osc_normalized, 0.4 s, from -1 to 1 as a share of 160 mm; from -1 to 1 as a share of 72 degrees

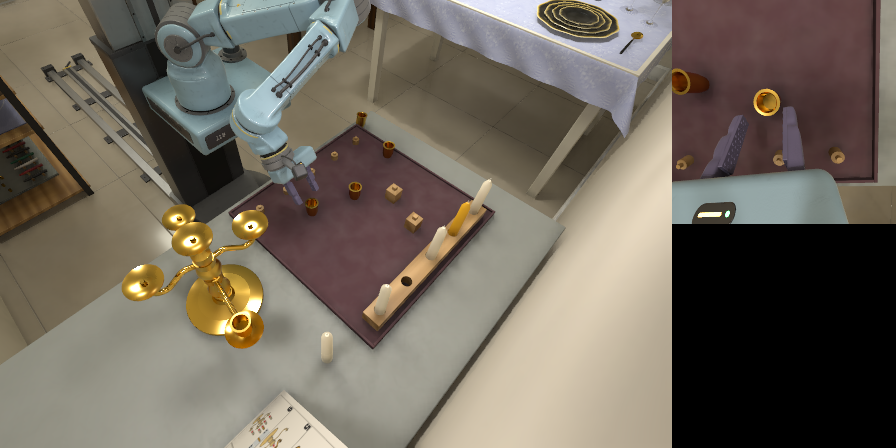R 539 -75 63, 52 3 -85, 7 -100 0, 43. Camera 942 -390 684, -39 42 -82, 72 70 2

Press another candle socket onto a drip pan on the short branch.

[0.101, 0.008, -0.157, 0.000, 0.000, 0.000, -0.17]
